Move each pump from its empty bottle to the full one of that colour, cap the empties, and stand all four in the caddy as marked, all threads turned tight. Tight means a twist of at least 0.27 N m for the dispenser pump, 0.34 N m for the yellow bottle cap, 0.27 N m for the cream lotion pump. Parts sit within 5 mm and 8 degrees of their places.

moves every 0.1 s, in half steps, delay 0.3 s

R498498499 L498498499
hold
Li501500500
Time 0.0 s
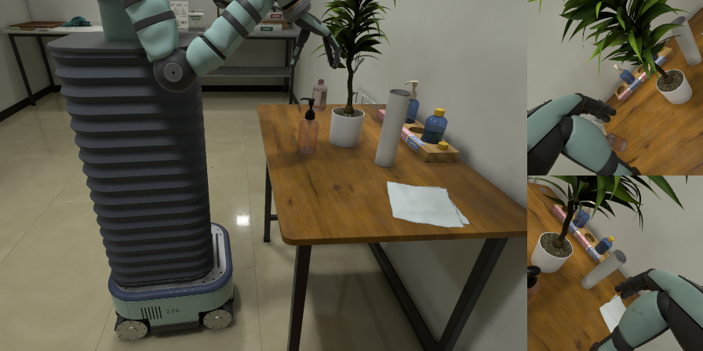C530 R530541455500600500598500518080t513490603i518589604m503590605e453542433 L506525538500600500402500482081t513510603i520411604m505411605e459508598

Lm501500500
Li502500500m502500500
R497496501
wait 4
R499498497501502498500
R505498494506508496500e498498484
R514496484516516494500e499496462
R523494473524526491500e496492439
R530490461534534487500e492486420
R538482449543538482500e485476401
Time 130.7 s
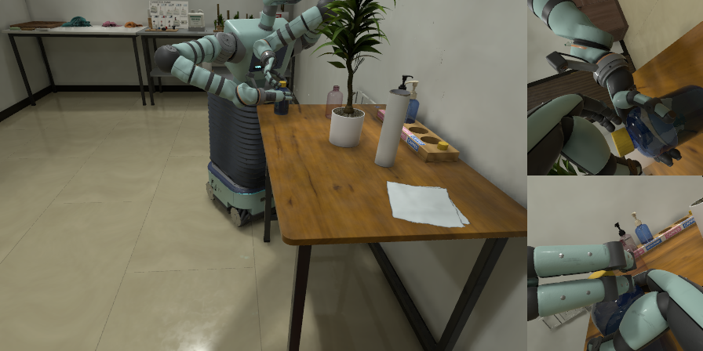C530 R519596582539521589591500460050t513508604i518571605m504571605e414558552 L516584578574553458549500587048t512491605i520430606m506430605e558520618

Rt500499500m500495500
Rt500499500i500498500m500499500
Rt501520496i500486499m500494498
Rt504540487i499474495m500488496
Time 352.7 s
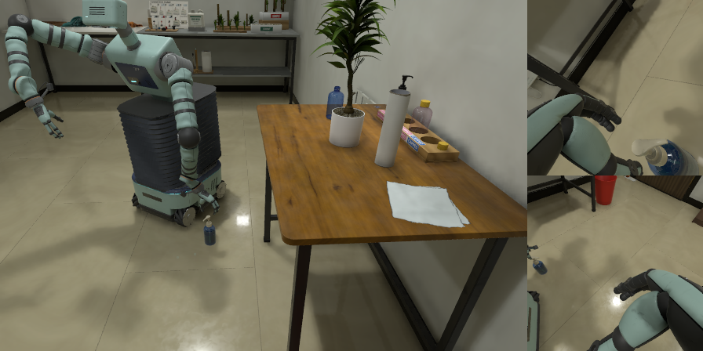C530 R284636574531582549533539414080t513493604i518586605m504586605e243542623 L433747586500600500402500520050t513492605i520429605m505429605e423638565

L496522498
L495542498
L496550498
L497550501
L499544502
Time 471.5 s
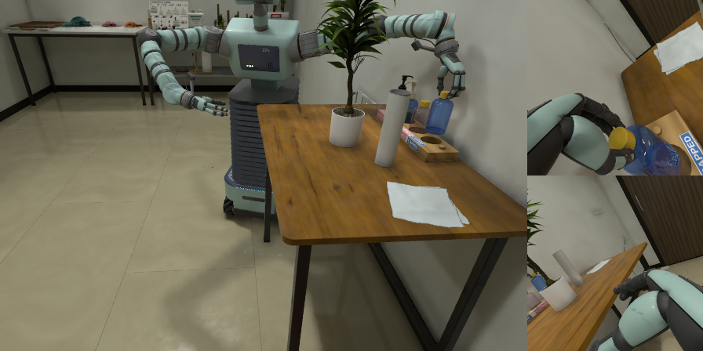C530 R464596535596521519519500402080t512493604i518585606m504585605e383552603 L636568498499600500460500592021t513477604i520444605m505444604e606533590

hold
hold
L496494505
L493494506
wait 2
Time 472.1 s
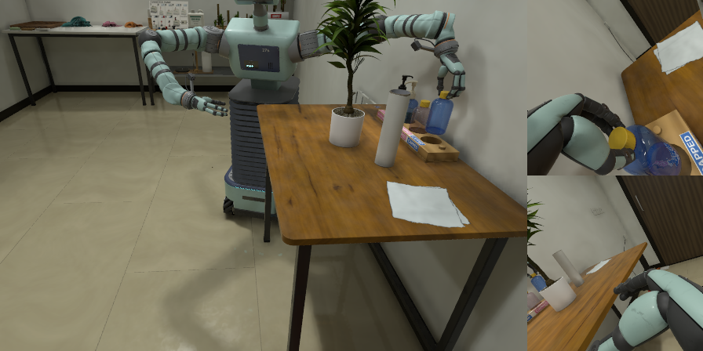C530 R464596535596521519519500402080t512493604i518585606m504585605e383552603 L636568498500600500460500592021t513477604i520444605m505444604e606533591

L497508503
L495520502
L495522502
L497518503
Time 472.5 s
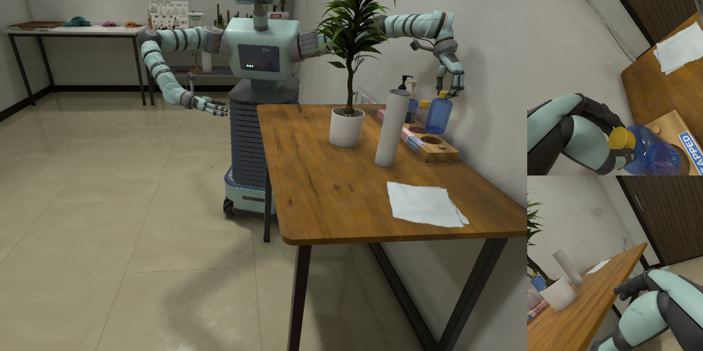C530 R464596535596521519519500402080t512493604i518585606m504585605e383552603 L635569498500600500460500592021t513477604i520444605m505444604e607533591

L497508503
hold
hold
L498502504
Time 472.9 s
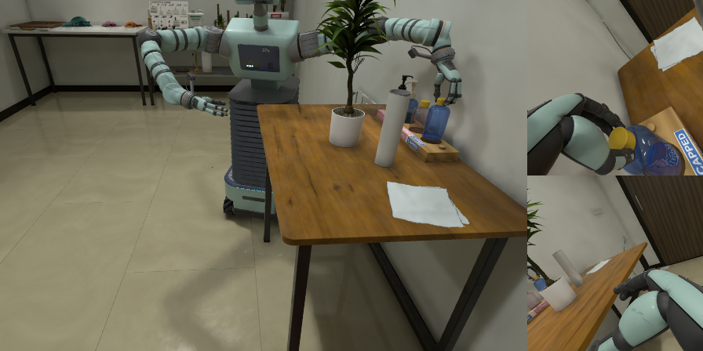C530 R464596535596521519519500402080t512493604i518585606m504585605e383552603 L635574498500600500460500592021t513477604i520444605m505444604e608534592

L498510504
L498512504
L498514504
L498514504
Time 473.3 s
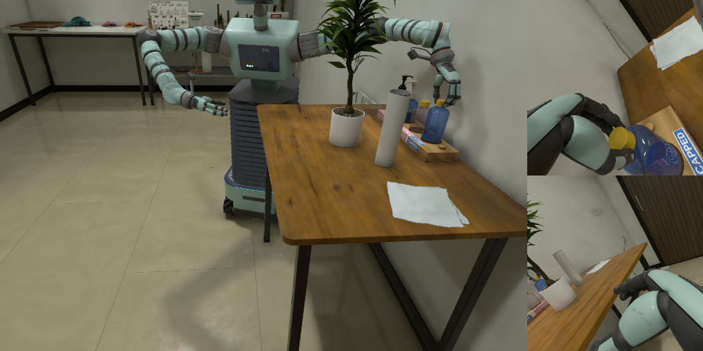C530 R464596535596521519519500402080t512493604i518585606m504585605e383552603 L635576498500600500460500592021t513477604i520444605m505444604e608534592

L498512505
L498512505
L499510506
L500504504
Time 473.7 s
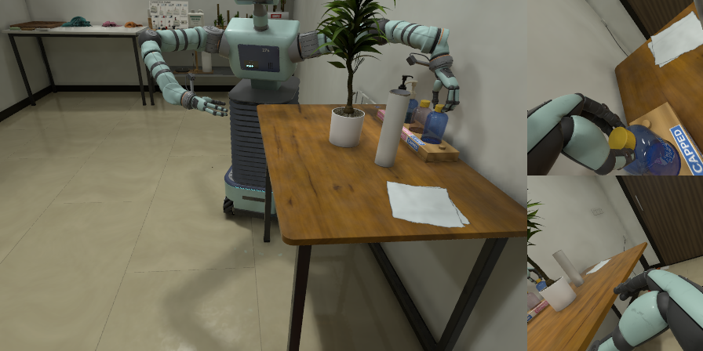C530 R464596535596521519519500402080t512493604i518585606m504585605e383552603 L635580498500600500460500592021t513477604i520444605m505444604e608535592

hold
hold
Lt501479493m500509497
Lt501484496i499509498m500507498
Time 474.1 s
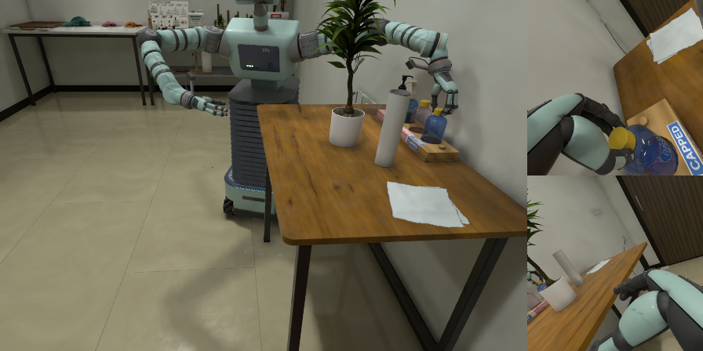C530 R464596535596521519519500402080t512493604i518585606m504585605e383552603 L635582498500600500460500592021t513477604i520444605m505444604e609536592

L498494504500502500500t500494499i500503499m500503499
L498494504500504500500t501500500i500499500m500500499
L497496503500506500500t501501500m500499500
L497492503500506500500t501501500i500498500m500498500
L498470505500504500500t500502500i500498500m500498500
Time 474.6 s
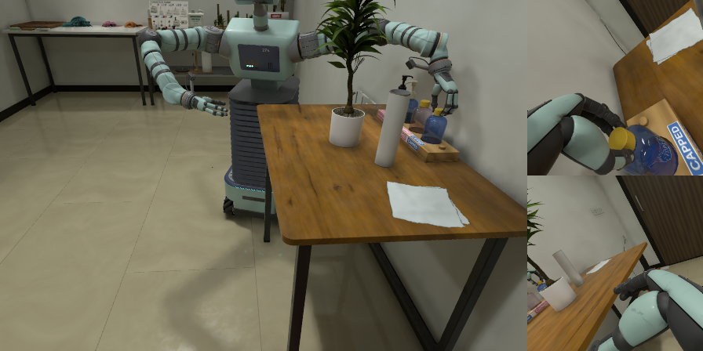C530 R464596535596521519519500402080t512493604i518585606m504585605e383552603 L635582498499600500461500592023t512479604i520443605m505444604e609536592

L497444507500502500500t500506499i500494500m500494500
L494426517t500507500i500493500m500492501e494478504
L493418530i500495500m500495501e502476516
L493420536e505478518
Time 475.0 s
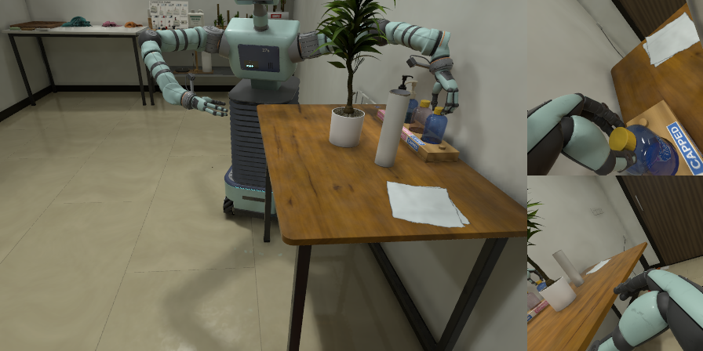C530 R464596535596521519519500402080t512493604i518585606m504585605e383552603 L635578498499600500465500593027t513481604i520441605m505441604e608535592

L491430535
L491438531m501499500
L493448525
L495470515
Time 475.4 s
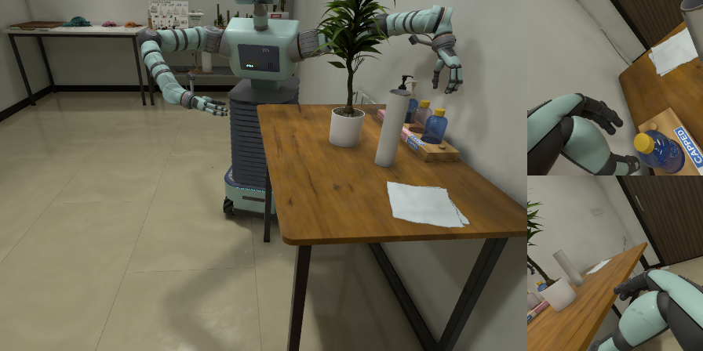C530 R464596535596521519519500402080t512493604i518585606m504585605e383552603 L634561504499600500465500594040t513487604i520435605m505435605e610530598

L497488507
hold
hold
hold
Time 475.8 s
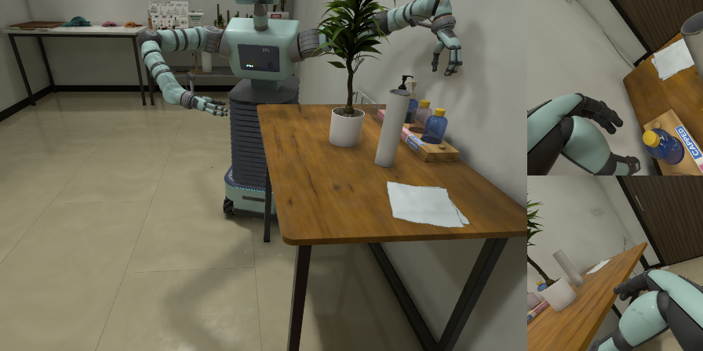C530 R464596535596521519519500402080t512493604i518585606m504585605e383552603 L633553508499600500465500594040t513487604i520435605m506434605e611529600

hold
hold
hold
hold
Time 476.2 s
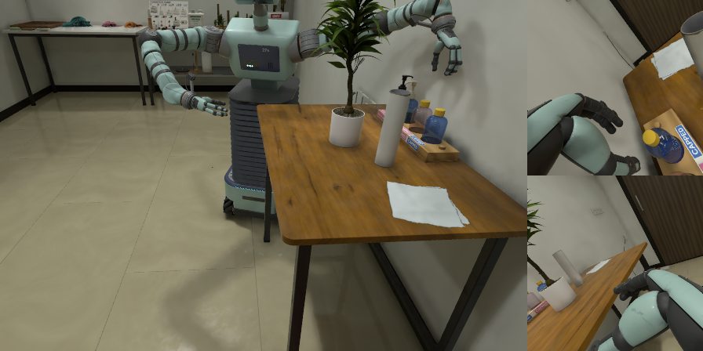C530 R464596535596521519519500402080t512493604i518585606m504585605e383552603 L633553508499600500465500594041t513487604i520435605m506434605e611529600

hold
hold
hold
hold
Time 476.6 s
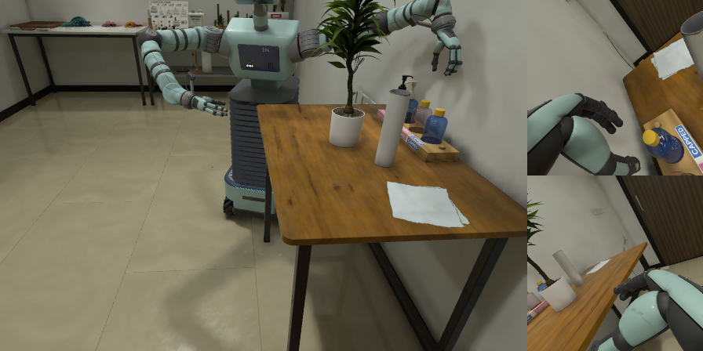C530 R464596535596521519519500402080t512493604i518585606m504585605e383552603 L633553508499600500465500594041t513487604i520435605m506434605e611529600

done
